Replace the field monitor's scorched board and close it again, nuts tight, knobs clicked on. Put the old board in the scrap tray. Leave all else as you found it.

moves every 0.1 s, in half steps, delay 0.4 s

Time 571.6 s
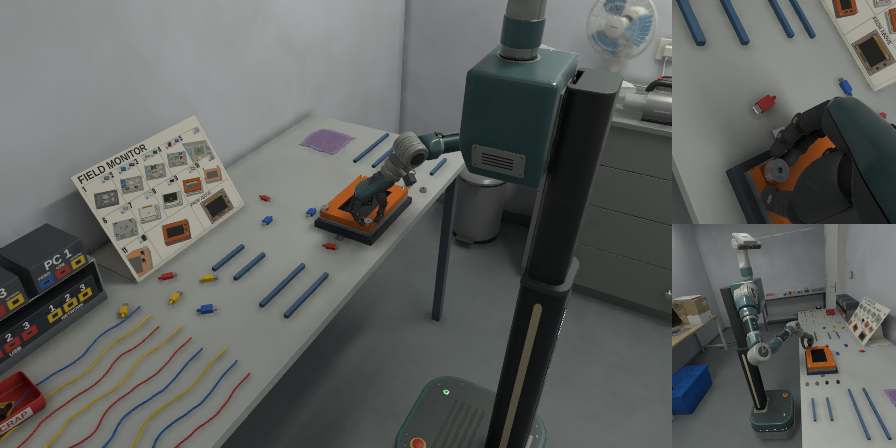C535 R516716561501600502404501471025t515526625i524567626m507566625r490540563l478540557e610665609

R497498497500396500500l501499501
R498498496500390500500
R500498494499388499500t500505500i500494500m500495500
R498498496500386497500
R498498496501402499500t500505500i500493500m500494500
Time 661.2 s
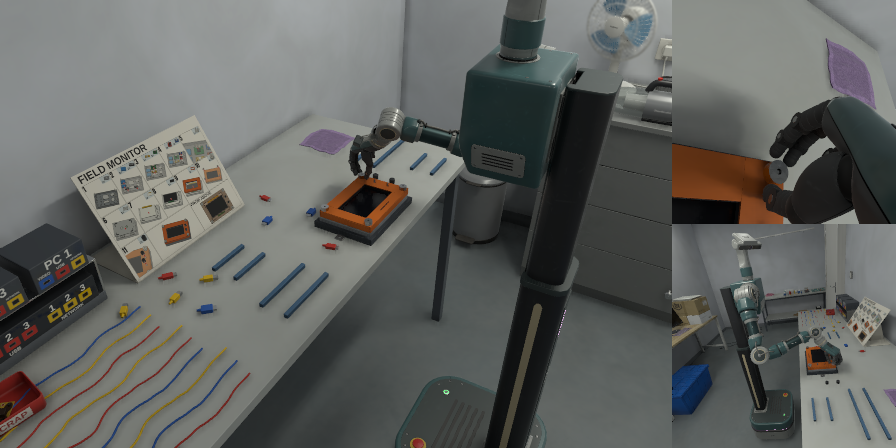C535 R513716624501600501417501556024t515528624i524566625m506567626r490540563l478539556e615675596

R501498499499402501500i499498500e462444552
R503498503499400501500
R500498500497394500500
R497498497497388500500
R497498497500386500500
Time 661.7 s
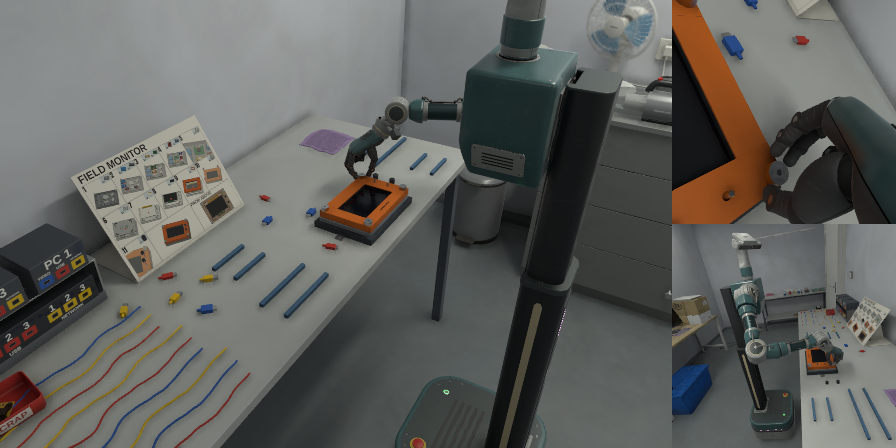C535 R513715624500600501403501477025t514527624i524567625m506567626r490540566l479539558e613657614

R500498497500386500500
R500498497500386500500
R500498497501386499500t501504501i500494500m500494500
R500498497501386499500
R501496499501408499500t500504500i500494499m500494499
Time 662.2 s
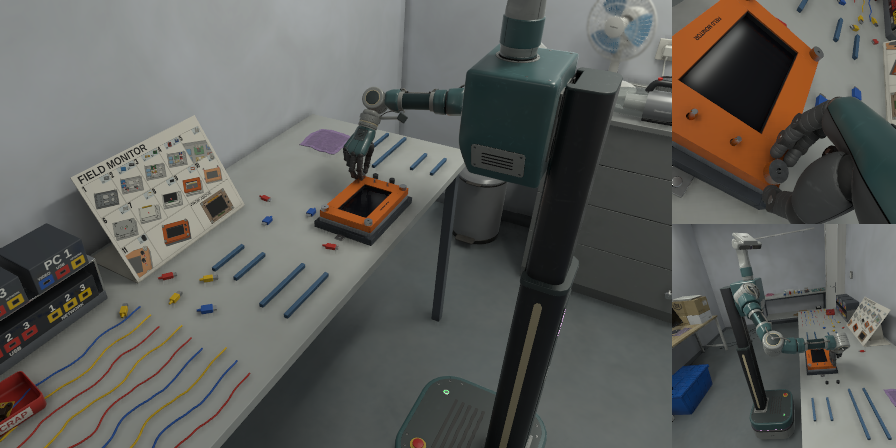C535 R512715624498600500466499406024t514527624i523566626m506567626r490540566l479539559e588655616

R501496499501452499500t500506500i500499500m500494500
R503498500m500495500
R503498500503498500500t500503499i500497499m500499499
R503500500t501509497i499493498m500496497r500500499l500500499
Rt502515495i499490497m500493496r500500497l501500497
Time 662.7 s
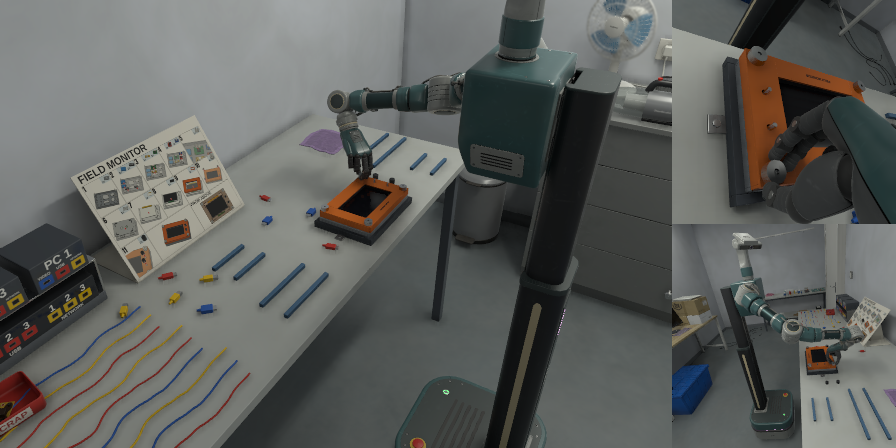C535 R512715623498600498554499416016t515530625i524562626m506560625r490540566l479539559e568650612

Rt502518494i498489497m500491496
R503498500501512499500r500500497l501501497
R503498500501550499500r500500497
R504500498501590501500l500500498e563516518
R506500500501610501500t503517494i499490496r500500497l500500498
